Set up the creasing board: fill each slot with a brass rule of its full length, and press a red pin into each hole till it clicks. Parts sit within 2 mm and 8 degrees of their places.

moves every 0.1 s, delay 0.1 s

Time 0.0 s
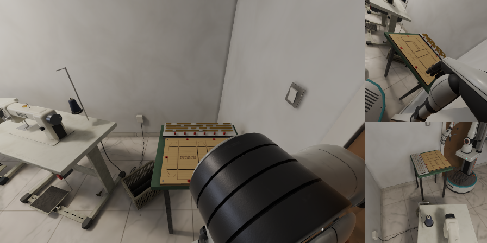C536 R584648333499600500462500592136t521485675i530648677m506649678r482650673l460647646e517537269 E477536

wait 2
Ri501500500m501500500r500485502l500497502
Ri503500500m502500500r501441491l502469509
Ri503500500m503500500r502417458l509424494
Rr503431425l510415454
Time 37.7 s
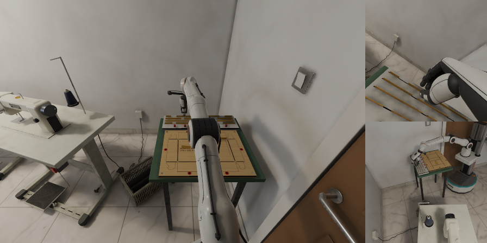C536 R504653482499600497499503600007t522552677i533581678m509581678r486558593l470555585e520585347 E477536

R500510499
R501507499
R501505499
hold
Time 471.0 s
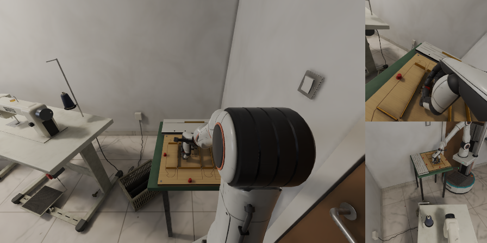C536 R498666400475597497492501600000t524550654i526580657m509562597r485558586l469557578e523539289 E477536

Rt500494500i499508500m500500503r500500502l500499502
Rm500499504r500500503l501499503
Rt500497500m500499505r500498504l501498504
Rm500500503r500499504l501499503
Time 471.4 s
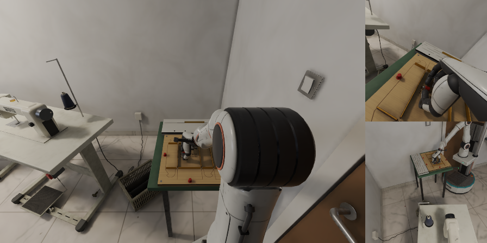C536 R498666400475597497492501600009t524544654i525588657m509562600r486558588l469556580e523539289 E477536

Rm500500503l501500503
Rm500501503r500500503
Rr500500502
R500496500l500500501
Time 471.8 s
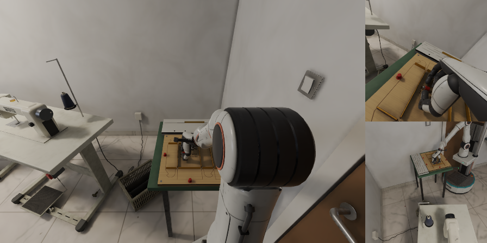C536 R498666400475597497492501600011t524543654i525589657m509561604r486557593l470555584e523539289 E477536

R501494499499500502500m500500501
R504494499498499506500
R506496500498498510500
R505498501498498511500
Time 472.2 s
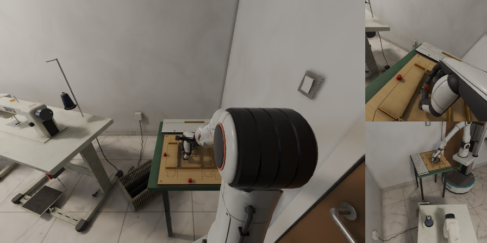C536 R498664399470595495491502600011t524543654i525589657m509562605r486557593l469555585e524539290 E477536

R505499500498498510500
R503499500499499506500
hold
hold
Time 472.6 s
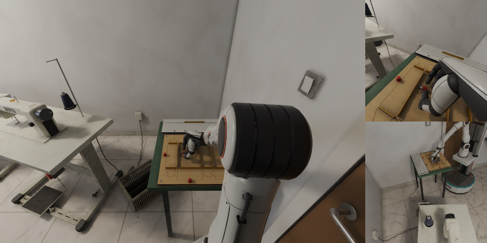C536 R499664400459591493488503599011t524543654i525589657m509562605r486557593l469555585e525540293 E477536

hold
R500500499501499500500
R501501500502499500500
R501503501502499500500
R500504501
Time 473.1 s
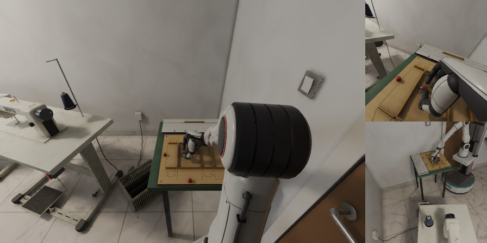C536 R499664400459591494487501599011t524543654i525589657m509562605r486557593l469555585e525540294 E477536

R500504500
R500503499
R500502499
R500502499
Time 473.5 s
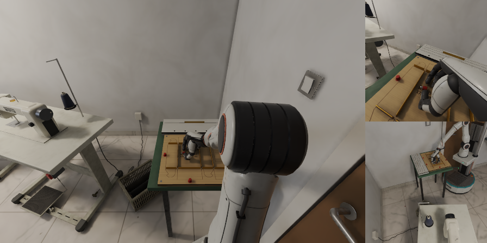C536 R499666400459591494487501599011t524543654i525589657m509562605r486557593l469555585e526540295 E477536

R500502499
R500502499
R500502500
R501503500i499500499
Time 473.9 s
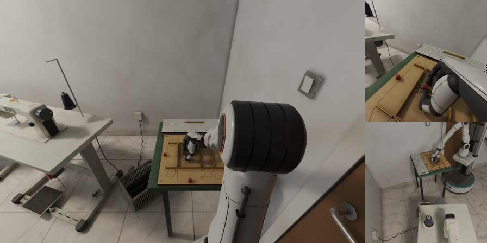C536 R499667400459591494487501599011t524543654i525589657m509562605r486557593l469555585e526540296 E477536

R500499499t500501500
Ri499501500
hold
hold
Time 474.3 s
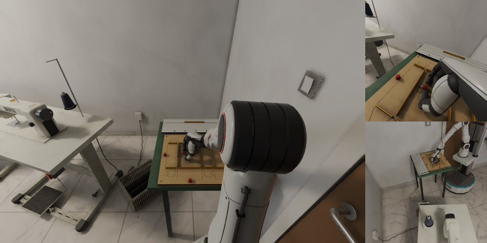C536 R499667400459591494487501599010t524544654i525589656m509562605r486557593l469555585e526540296 E477536

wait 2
Rt500504500i500496500
R501499500t500505500
Ri500495500
Rt500503500i500495500
Ri500495500
